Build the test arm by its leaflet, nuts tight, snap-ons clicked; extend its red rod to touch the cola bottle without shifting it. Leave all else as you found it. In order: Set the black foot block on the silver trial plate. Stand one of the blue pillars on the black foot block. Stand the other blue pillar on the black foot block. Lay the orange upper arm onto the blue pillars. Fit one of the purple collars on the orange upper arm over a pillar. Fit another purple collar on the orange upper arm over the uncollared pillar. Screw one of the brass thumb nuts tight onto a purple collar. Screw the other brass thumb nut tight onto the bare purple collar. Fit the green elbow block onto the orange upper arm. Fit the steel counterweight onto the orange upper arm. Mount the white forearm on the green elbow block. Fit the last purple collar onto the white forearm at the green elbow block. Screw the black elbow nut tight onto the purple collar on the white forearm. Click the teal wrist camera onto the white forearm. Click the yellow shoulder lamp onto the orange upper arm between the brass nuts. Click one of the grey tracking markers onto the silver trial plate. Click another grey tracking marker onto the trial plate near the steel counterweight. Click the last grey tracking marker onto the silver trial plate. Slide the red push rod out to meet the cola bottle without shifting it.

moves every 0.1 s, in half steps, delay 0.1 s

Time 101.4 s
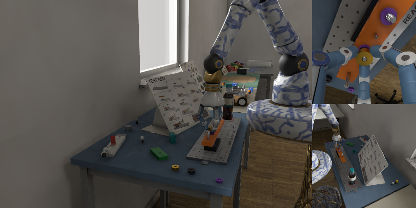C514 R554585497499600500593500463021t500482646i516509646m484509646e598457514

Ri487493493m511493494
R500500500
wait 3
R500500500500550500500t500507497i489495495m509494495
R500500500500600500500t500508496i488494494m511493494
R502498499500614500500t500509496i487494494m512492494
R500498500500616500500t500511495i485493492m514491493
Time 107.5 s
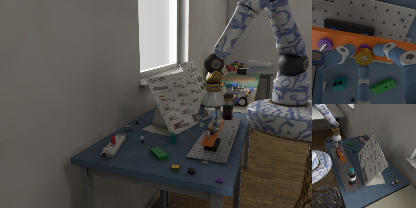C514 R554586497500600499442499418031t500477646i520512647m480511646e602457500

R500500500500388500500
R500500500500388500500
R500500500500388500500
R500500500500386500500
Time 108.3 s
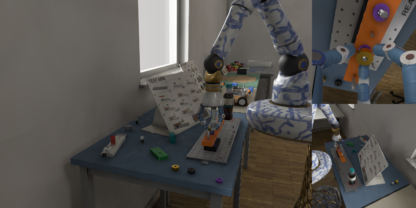C514 R554585497499600500591501459031t500477646i520512647m480511646e598457514

hold
hold
R503498501500504500500t500502501i497498500m502499501
R503498501500512500500t500504501i495497500m504498501
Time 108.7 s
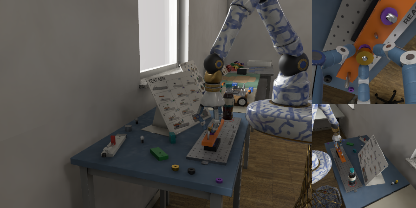C514 R554585497499600500593501463031t500477646i520512647m480511646e598457514

R501500502500550500500t500504500m504498500
R501500502500592500500t500506500i495497500m505497500
R502500499500610500500t500506499i499500499m501499499
R500500500500614500500t500501500i498499499m503497499e510502467
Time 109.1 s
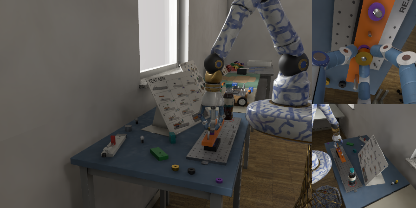C514 R554585497499600500573500431023t500481647i517510647m482511648e599457511

R501500502500616500500t500506497i492495496m509493495
R502500499500616500500t500510495i485491493m515489492
R502500499500616500500t500513493i482490490m518488489
R502500499499616498500e511506463
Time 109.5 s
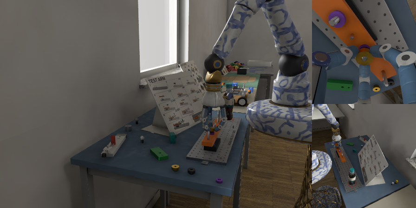C514 R554586497499600499493499400021t500482647i516509647m483511647e601457505

R502500499499616498500
R502498499500616500500m517489490
R502498499502616499500
R502498499502616499500
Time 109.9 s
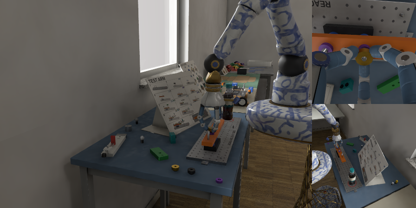C514 R555586497500600499418499443020t500483646i515509646m484510647e604458497

R502498499500616500500
R502500499500616500500e512512460
R500500500500616500500
R500498500500616500500
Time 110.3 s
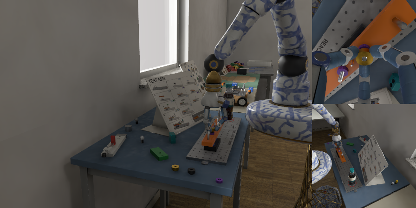C514 R555586497500600499404501528020t500483646i516509647m484510647e606461489

R500498500500616500500e515520457
R500500500502616499500
R500498500502616499500
R500498500500616500500
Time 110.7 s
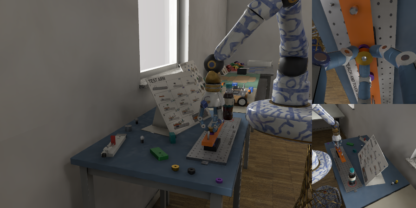C514 R555586497501600499461501592020t500482646i516508647m484510646e608465480

R500498500500616500500e514526459
R501498502500616500500
R501500502500614500500i482492491m516490491
R501500502500616500500e512534460
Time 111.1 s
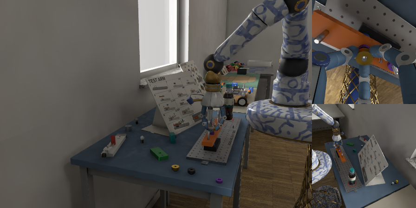C514 R555586497501600499547501588020t500482646i516508647m484510646e611471472

R500498500502616499500
R500498500502614499500
R501500502500602500500
R501498502500584500500e505526477
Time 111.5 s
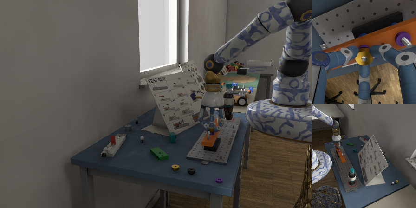C514 R555587497501600499598499519020t500482646i516509647m484510647e613478464

R501498502500550500500
hold
R501498502500502500500t500511495i485493492m514491492
Rt500509496i488495494m512493494
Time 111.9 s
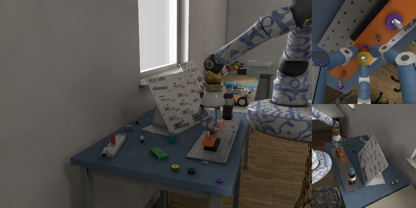C514 R555587497501600499598499479020t500482646i515509647m484510647e614482461

Rt500506498i491496496m509494496
R500498500500496500500t500502499i497498499m503498499
R500498500500484500500t500499500i501500500m500500499
R500500500500446500500m499501500
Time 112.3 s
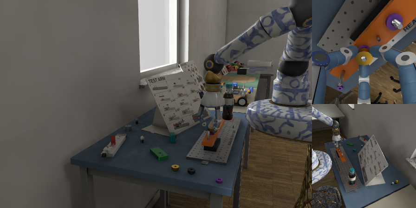C514 R555587497501600499598499482022t500481647i516509647m483510647e614481461

R500500500500408500500t500498500i501501500
R500498500500390500500t500498500i502500500m498501500e493470528
R500498500500386500500t500497500i503501500m497502500
R502500499500386500500m498501500
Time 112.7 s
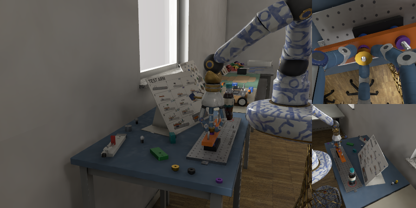C514 R555587497501600499581499558027t500478647i518510647m481511647e612474467

R502500499498388501500e493472534
R500498500498388501500
R500498500500386500500
R500500500500386500500
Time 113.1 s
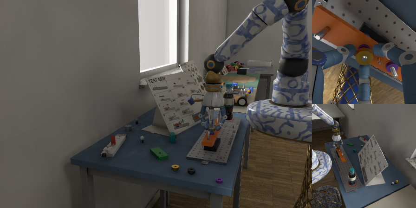C514 R555586497501600499519501598030t500477647i520511647m480512647e610470473

R502500499500388500500
R502498499500388500500e491478535
R500498500500388500500
R500500500500386500500
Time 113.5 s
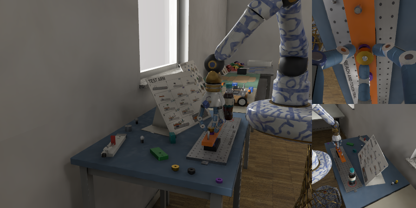C514 R555586497500600499429501571030t500477647i520511647m480512647e607463484

R501500502500386500500e489484537
R503498501500388500500
R501498502500388500500
R501500502499388498500
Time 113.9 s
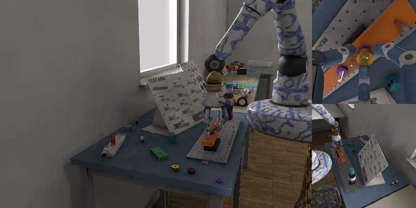C514 R555586497499600500400499491030t500477647i520511647m480512647e605459493

R500500500499388498500e489492529
R498498501500388500500
R500500500500388500500
R501500502500386500500
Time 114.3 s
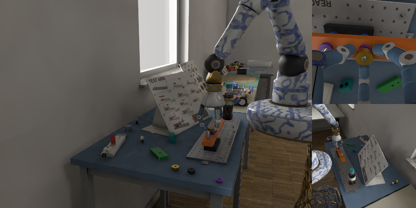C514 R555586497500600500442499419030t500477647i520511647m480512647e603458500

R499500503500386500500e491496530
R500498500500388500500
R500498500499388498500
R500500500499388498500
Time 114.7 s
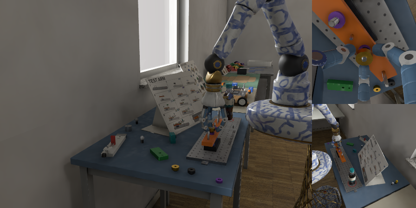C514 R554586497499600500514500401030t500477647i520511647m480512647e601457505

R498500501500388500500e489498525
R500500500498388501500
R500500500498394501500
R500500500500436500500
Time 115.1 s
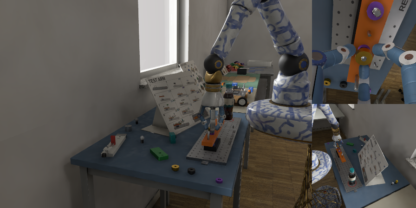C514 R554586497499600499589500454030t500477647i520511647m480512647e598457513

R500500500500478500500
hold
hold
hold
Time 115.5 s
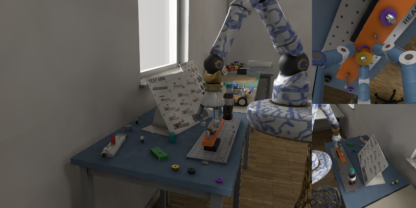C514 R554586497499600499593500463030t500477647i520511647m480512647e598457514

hold
R500498500500502500500t500505500i494497500m505497500
R500498500501512502500
R500500500501550502500t500505500i494497499m505497500
R502500499500592500500t500501500i498499499m502499499e511500469
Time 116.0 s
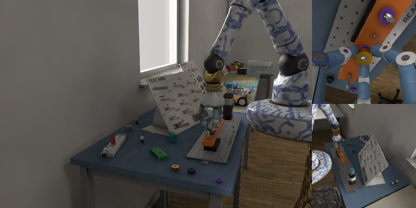C514 R554586497499600500585501448023t500481647i517509648m483511648e598456513

R500500500500610500500t500505498i492496496m508495496
R500500500500614500500t500510495i485494492m513491492
R500498500500616500500t500513493i481492489m517488490
R500498500500616500500i481492490
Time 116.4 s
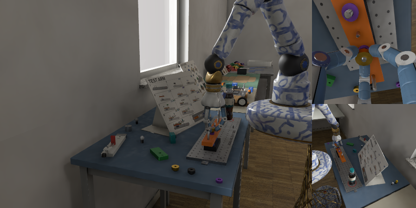C514 R554586497499600499526500404020t500483646i516508647m484511647e600457508

R500498500500616500500
R500498500500616500500t500511495i482493491e512506462
R500498500500616500500m516488490
R500498500500616500500i481494491
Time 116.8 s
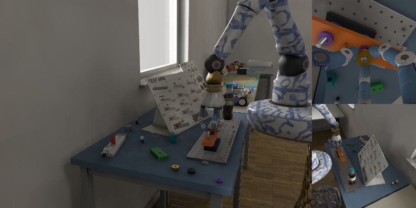C514 R555586497500600499433499426020t500483646i515507646m484511647e603458498

R500498500500616500500
R500498500500616500500
R501498502500616500500e514512459
R501498502500616500500
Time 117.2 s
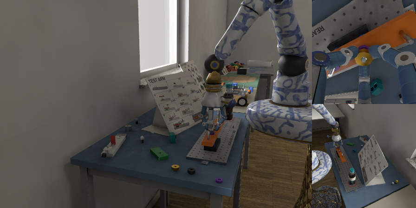C514 R555586497500600499400500495020t500483646i515508647m484510647e604459493

R501498502500616500500
R501498502500616500500
R503498501500616500500e515520457
R503498501500616500500
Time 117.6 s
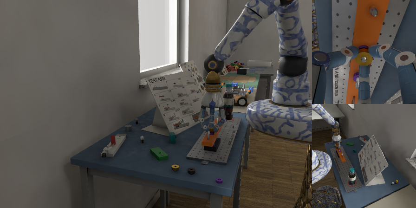C514 R554586497500600499442501581020t500483646i515508647m484510647e608464482

R503498501500614500500i481495490m516488490
R503498501500614500500
R503498501502616499500e514530455
R503498501500616500500
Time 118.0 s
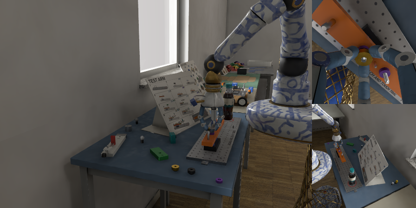C514 R554587497500600499515501599020t500483646i515508647m483510647e610468476

R502498499500616500500
R502498499499616498500e512536460
R504498499500616500500
R504498499500614500500
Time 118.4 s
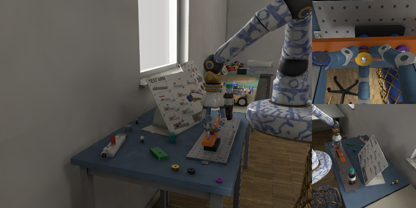C514 R555587497500600499592500540020t500483646i515509647m483510647e613477465

R502498499500602500500e507530472
R502498499500584500500
R501498497500550500500
hold
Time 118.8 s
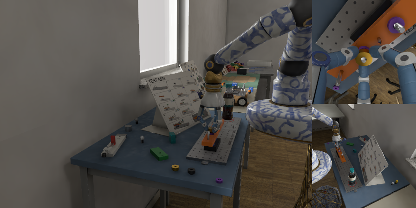C514 R555587497500600500598500480020t500483646i515509647m483510647e614482461

R501498497499502498500
hold
hold
R500500500500500500500
hold
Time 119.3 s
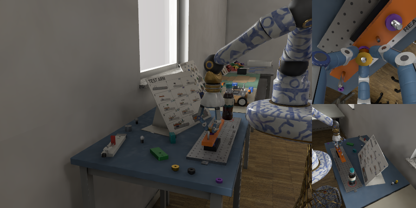C514 R555587498501600500598499478020t500483646i515509647m483510647e614482460

hold
hold
R500500500500500500500
hold
hold
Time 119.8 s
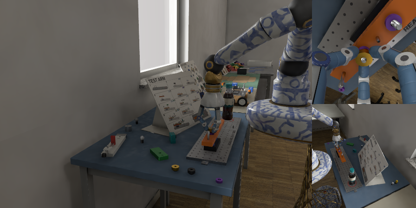C514 R555587498501600500597499477020t500483646i514509646m483510647e614482460

hold
Ri483494492m517490491
R499498498500494500500t500505498i491498497m508495497
R501498497500480500500t500499500i500500501m500499500
R501498497500442500500i501500500m499500500
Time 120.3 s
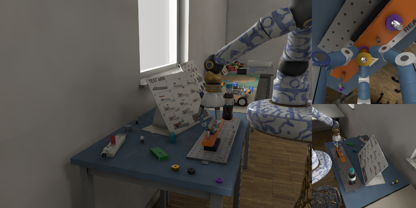C514 R555587497500600500599499483021t500482646i515510647m482510647e614481461

R501500497499406498500t500498500i501500499m499501500
R500500500499388498500t500499500i501500499m498502500e491470529
R500498500500384500500t500497500i502501499m497502500
R502498499500386500500
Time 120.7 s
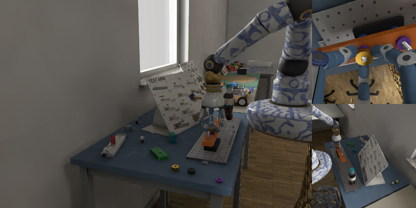C514 R555587497501600499581500558026t500480646i517511647m480511647e612475467

R502500499500386500500i502500499m499501499e490470533
R500500500500386500500i502501500
R502500499500388500500
R502500499500388500500t500499500
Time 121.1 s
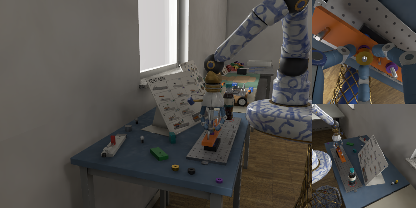C514 R555587497501600499519501598030t500478646i519512646m479512646e610470473

R503498501500388500500i501500500e491478535
R500498500500386500500
R500500500500386500500
R501500502500388500500
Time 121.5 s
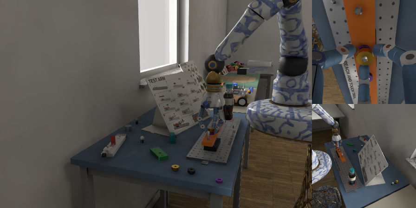C514 R555587497500600499437500578031t500477646i520512647m479512646e608464481

R501498502499388498500
R500498500499388498500e490488533
R500500500500386500500
R503500501500386500500
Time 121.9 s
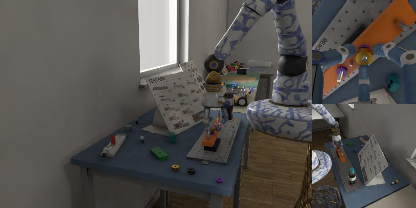C514 R555586497500600499400500502031t500477646i520512647m479512646e605460490

R501498502500388500500
R499500503500388500500
R500500500500388500500e488494527
R500498500500388500500
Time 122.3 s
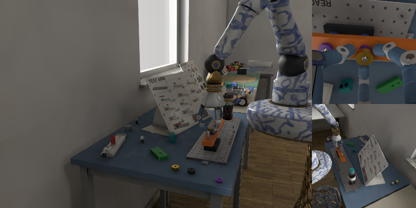C514 R555586497499600499434499425031t500477646i520512647m479512646e603458498

R500498500500388500500
R499500503500386500500
R498500501500386500500
R500500500500388500500e491500524
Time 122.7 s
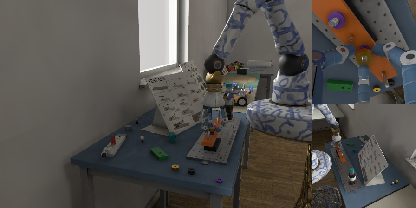C514 R554586497499600499514500401031t500477646i520512647m479512646e601457505

R500500500500388500500
R500500500500388500500
R498498501500396500500
R500498500500436500500
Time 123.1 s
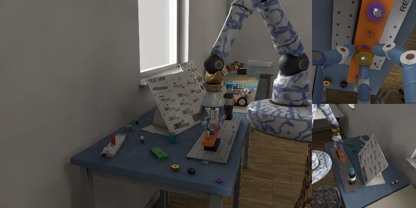C514 R554586497499600499584500446031t500477647i520512647m479512646e598457511

R500500500500478500500
hold
hold
R501500502500504500500t500503500i498499500m502499500
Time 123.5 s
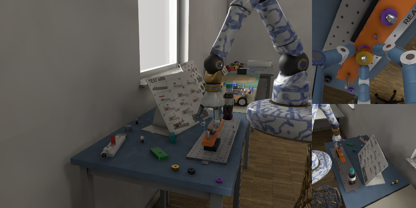C514 R554586497499600500593501463031t500477646i520512647m479512646e598457514

R501500502500512500500t500505500i496498500m504498500
R500500500500550500500
R502500499500590500500t500505500i496497500m504498500
R502500499500610500500t500505500i496497500m499500500e513500464
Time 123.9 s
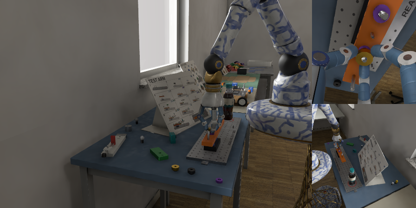C514 R554586497499600499580500440024t500481647i517510647m482511647e598457513

R503500501500616500500t500501500i499500500m500499500
R500500500500616500500t500505498i493498497m507495497
R500500500500616500500t500509495i486495493m514491493
R500500500500616500500t500512493i482493490m518489490
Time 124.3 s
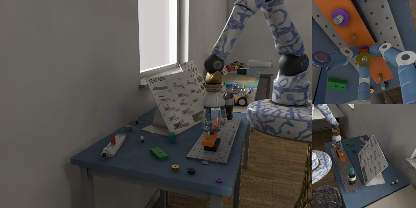C514 R555586497499600499493499400021t500483647i517508647m483511647e601457504

R500498500500616500500
R499498498500616500500t500510495e512508460
R500498500500616500500i482494491m516489491
R498498501500616500500i482495491
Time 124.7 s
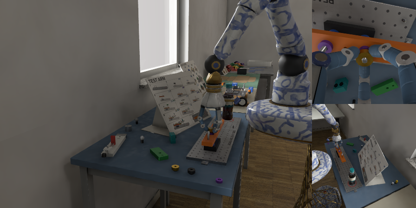C514 R555587497500600499425499434020t500484646i516507646m483511646e603458498

R498498501500616500500
R498498501500616500500
R499498503500616500500e513514458
R499498503500616500500
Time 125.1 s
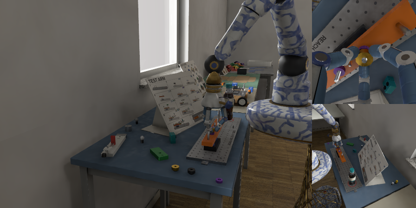C514 R555587497500600499401500517020t500484646i516508646m483510646e605460491

R501498502502616499500
R501498502502616499500i482496491
R501498504500616500500e516522459
R501498504500616500500
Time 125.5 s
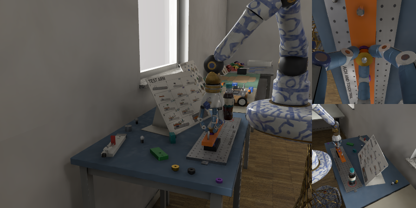C514 R555587496501600499451501587020t500483646i516508646m483510646e607464482

R501498504500616500500
R503498503500616500500
R503498503502616499500e513530458
R503498503502616499500i482497491m517491491
